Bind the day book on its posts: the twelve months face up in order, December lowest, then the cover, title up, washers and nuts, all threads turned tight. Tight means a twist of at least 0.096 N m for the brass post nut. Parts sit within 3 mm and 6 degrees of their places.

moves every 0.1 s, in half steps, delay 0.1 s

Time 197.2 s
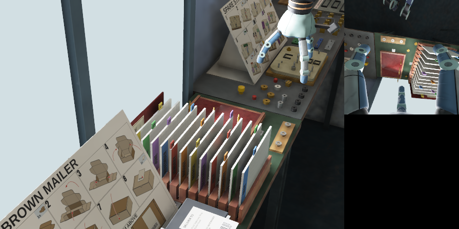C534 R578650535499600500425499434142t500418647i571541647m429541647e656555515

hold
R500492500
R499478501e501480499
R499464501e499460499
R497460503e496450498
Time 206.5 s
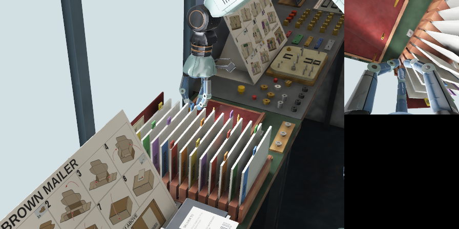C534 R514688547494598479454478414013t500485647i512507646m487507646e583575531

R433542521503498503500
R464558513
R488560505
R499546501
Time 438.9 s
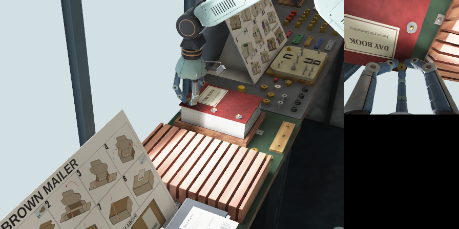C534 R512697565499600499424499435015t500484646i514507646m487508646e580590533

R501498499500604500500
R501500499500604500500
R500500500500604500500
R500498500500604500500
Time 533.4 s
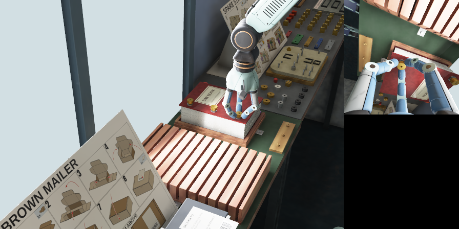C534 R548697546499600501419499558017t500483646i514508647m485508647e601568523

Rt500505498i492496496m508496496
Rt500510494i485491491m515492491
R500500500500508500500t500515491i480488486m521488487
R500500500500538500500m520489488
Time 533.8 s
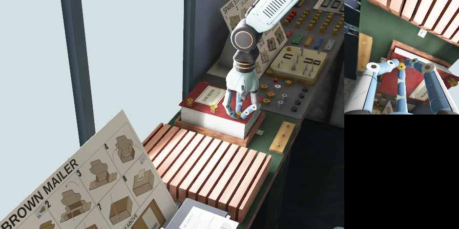C534 R548697546499600500418499557014t500485646i513508647m486507646e601568523

R500498500500572500500
R500498500500586500500i481489488
R500498500500590500500
R500498500500590500500
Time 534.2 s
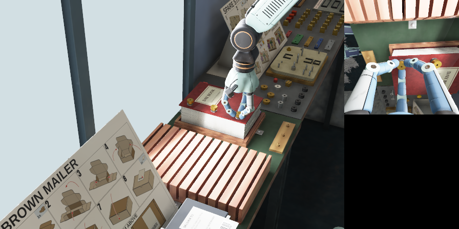C534 R548697546499600501458499591013t500485646i513506646m487508646e600569524

R499498499500590500500
R499498499500590500500
R500498500500584500500
R500498500500560500500
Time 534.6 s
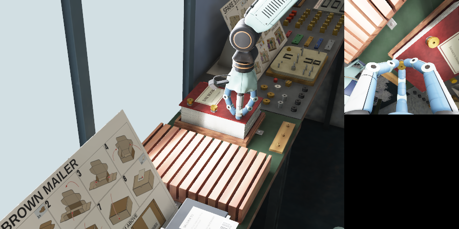C534 R548697546500600500524499597013t500485646i513506646m488508646e600569524

R499498499500534500500i480491488m518488489
R499498499500522500500
R500498500500520500500
R500498500500520500500
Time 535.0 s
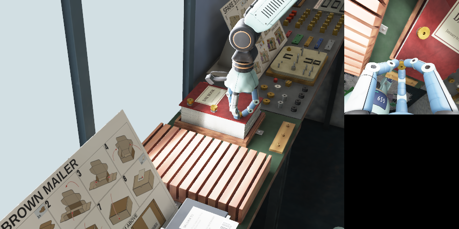C534 R548697546500600500550500587013t500485646i512507646m487508646e600569524

R500498500501520501500
R500498500501520501500
R499498499500520500500
R499498499500520500500
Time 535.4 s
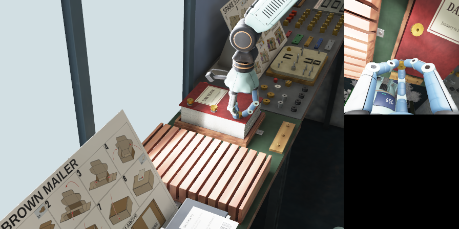C534 R548697546500600501564499577013t500485646i512507646m487508646e600569524

R500498500500520500500
R500498500500520500500
R500498500500520500500
R500498500499520501500t500513493m518487488
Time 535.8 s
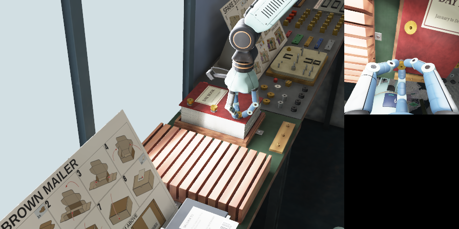C534 R548697546500600500574499567013t500485646i513507646m487508646e600569524

R499498499499522501500
R499498499500522500500
R500500500500520500500
R500500500500514500500
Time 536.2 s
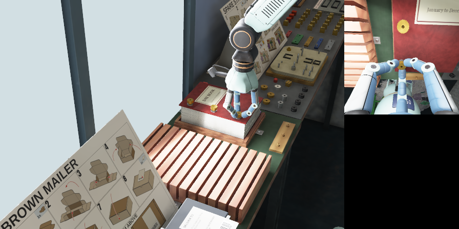C534 R548697546500600500584500555013t500485646i513506646m488509646e600569524

R500498500500508500500
R499498499500506500500i479493488m516485488
R499500499500508500500
R500498500500508500500
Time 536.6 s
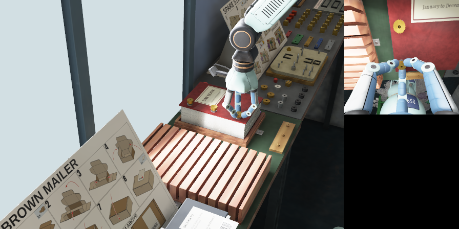C534 R548697546500600500587500549014t500485645i513506646m488509646e600569524

R500498500500506500500
R499500499500508500500
R499498499500508500500
R500498500500506500500i478494488m516484488
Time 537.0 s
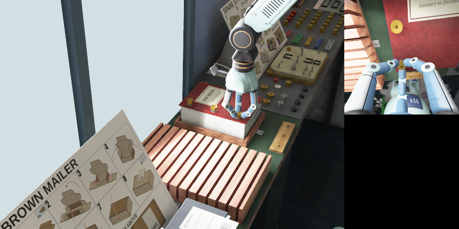C534 R548697546500600500590500544014t500485645i513506646m488509646e600569524

R500500500500508500500
R499498499500508500500
R499498499500508500500
R500500500500508500500m515483488
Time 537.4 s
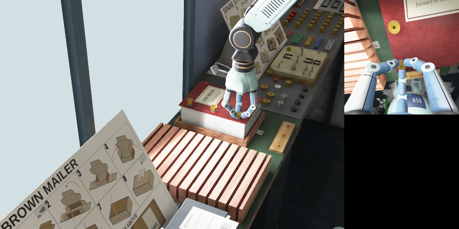C534 R548697546500600500592500539014t500485646i513506646m488509646e600569524

R500500500500496500500
R500500500500494500500i477495488
hold
hold
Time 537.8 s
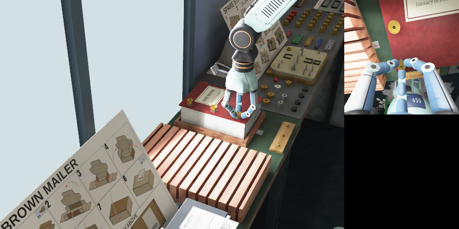C534 R548697546500600500592500540014t500485646i513507646m487508646e600569524

hold
R499500499500484500500t500507497i488497495m508492495
R499500499500466500500t500501500i500499500m501500500
R500500500500452500500t500498500i502500500m498501500
